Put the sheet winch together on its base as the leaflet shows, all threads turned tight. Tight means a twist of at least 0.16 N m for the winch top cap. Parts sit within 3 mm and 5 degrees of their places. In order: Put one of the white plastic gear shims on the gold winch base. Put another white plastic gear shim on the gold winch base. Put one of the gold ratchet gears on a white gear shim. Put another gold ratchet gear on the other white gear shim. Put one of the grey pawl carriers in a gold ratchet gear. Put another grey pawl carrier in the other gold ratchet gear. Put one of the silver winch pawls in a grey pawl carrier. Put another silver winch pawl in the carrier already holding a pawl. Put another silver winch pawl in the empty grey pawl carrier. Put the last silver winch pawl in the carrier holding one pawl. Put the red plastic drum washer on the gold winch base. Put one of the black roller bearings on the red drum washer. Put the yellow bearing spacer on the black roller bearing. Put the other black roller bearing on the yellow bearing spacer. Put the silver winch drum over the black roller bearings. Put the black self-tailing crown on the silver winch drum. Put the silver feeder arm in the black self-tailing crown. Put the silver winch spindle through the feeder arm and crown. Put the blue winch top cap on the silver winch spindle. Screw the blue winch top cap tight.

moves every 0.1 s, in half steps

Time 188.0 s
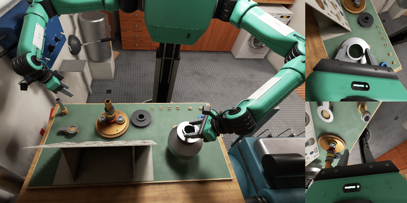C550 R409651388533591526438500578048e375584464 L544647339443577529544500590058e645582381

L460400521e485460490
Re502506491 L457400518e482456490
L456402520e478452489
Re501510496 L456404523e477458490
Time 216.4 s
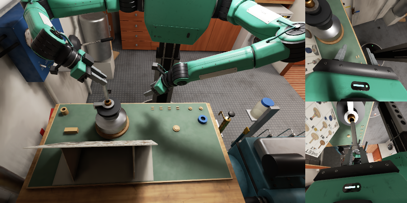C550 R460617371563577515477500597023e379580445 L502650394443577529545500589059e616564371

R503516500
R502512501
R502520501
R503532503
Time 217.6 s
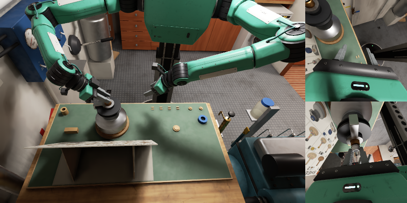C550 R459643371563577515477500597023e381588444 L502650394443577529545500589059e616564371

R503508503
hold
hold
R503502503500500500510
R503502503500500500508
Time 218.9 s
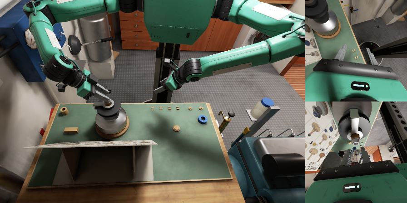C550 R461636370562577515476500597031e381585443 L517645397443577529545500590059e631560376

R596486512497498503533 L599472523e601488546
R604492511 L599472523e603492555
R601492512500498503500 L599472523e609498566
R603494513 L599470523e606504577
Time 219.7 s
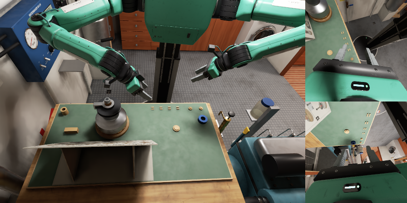C550 R505634375558580516474500596064e396589418 L561633406442577528544500590059e678559410

R601500512 L598472522e584536626
R599500512500500503500 L595472522e568546629
R599500512499498504500 L592474522e552540625
R601502512 L573478516
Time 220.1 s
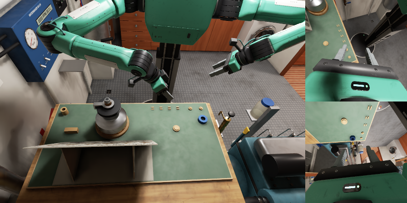C550 R528634377556581517472499596064e410590403 L582627410442577528544500590059e693568440

R601504512499498502500 L550484512
R591520511 L523492507
R584538510499500502500 L506496502
R574558509497500503500
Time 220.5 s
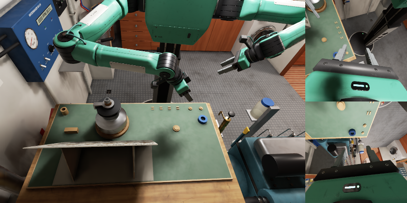C550 R550639379554582517471499596064e429593391 L590625411443577529545500589059e696571449

R569572510497498503500e571532477 L497498503500500500500
R560578510e564536484 L497498503
R556582509499498502500
R554586508
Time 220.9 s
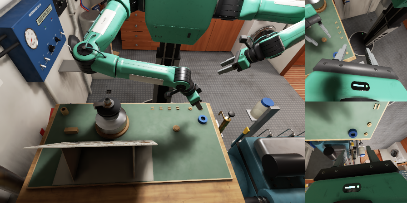C550 R565656380552584517470499595064e444601387 L590625411442577529545500589059e696571449

R553584506499500502500
R552584508497500503500
R550580509497498503500
R539560507
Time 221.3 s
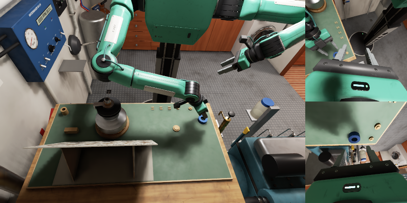C550 R575673382551585517469499595064e458611387 L589625411443577529545500589059e696571449

R527542505
R511520502
hold
hold
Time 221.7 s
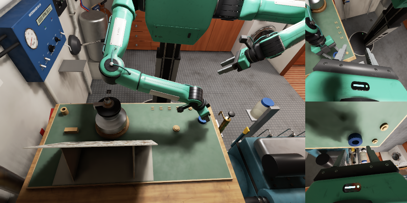C550 R581681382550585517469500595064e463614388 L589625411442577529545500589059e696571449

hold
hold
hold
R496498502 L497498503
R493498502 L495498503
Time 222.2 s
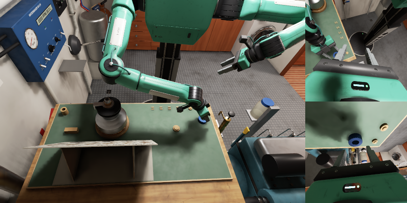C550 R581681382550585517469500595064e463614388 L589625411442577529545500589059e696571449

R495498503
L496500502
hold
hold
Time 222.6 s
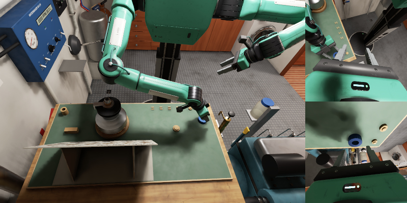C550 R580681382550585517469500595064e462614388 L589625411442577529545500589059e696571448

R506514505
R513530506
R512534505
R505532504
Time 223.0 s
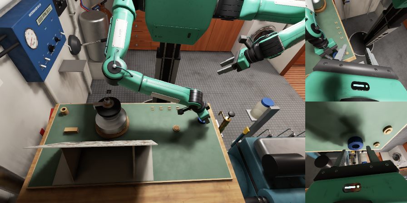C550 R583686383550585517469500595064e465617389 L589625411442577529545500589059e696571448

R502526504
R500520503
R497512503
hold
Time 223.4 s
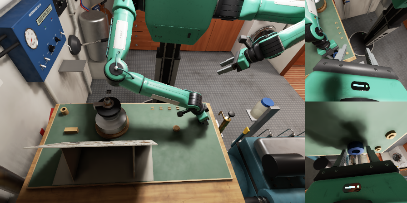C550 R583691383550585517469500595064e466620391 L589625411442577529545500589059e696571448

R499498502
R499498502500500500477
hold
hold
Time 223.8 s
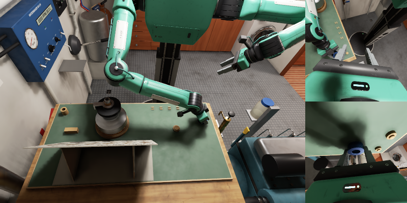C550 R583691383550585517468500595049e466620391 L589625411442577529545500589059e696571448

L497498503
R499494502
R499478502500500500492
R496456502
R480432501500498500500
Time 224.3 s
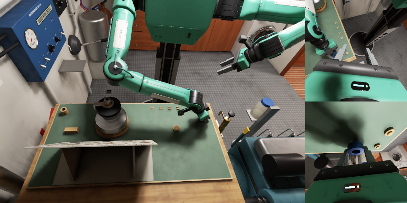C550 R583687383550585517469500595049e465618390 L589625411442577529545500589059e696571448

R465416501500496500500
R452410500500496500500
R448408499500494500500
R445410499500494500500e447444491
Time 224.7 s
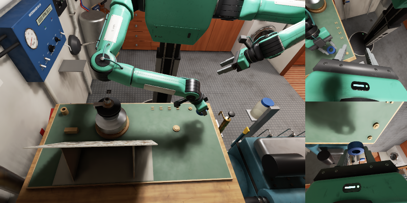C550 R573668382550585518466500594049e455607387 L589625411442577529545500589059e696571448

R446410498500494500500
R446410498500494500500
R443410498500494500500
R438414499503494500500
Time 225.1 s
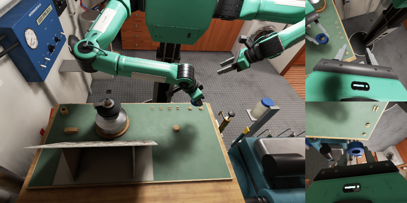C550 R561648381549585519462501592049e442596386 L589625411442576529545500589059e696571449

R433422497503494500500
R422434495500494500500
R409452495500494500500
R400472495500494500500
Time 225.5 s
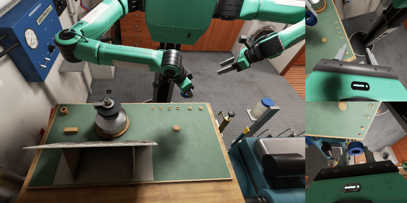C550 R545634380548585522458500591049e428589391 L589625411442576529545500589059e696571449

R395486493500494500500
R395496493502494501500e427492547
R395500493502494501500e428492552
R397500493500494500500e435494553
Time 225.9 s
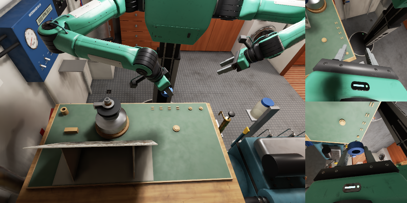C550 R522633378547585524454500589049e410587402 L589625411442577529545500589059e696571449

R395500493500494500500
R395500493500496500500
R395500493500496500500
R395502493502494501500
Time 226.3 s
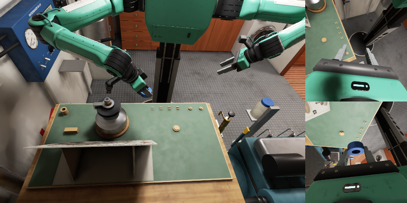C550 R499633376547585526451501587049e397586416 L589625411442577529545500589059e696571449

R395504493502494501500
R397504493500494500500e465492549
R397506493e469486545
R397508493499496502500
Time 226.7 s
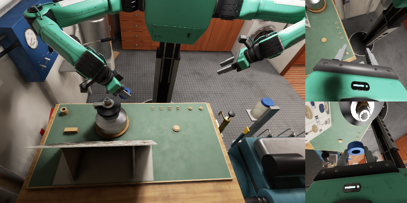C550 R476634373546585528448500585049e388584428 L589625411443577529545500589059e696571449

R405508494499494502500
R429512496
R457516497502498501500
R480510498
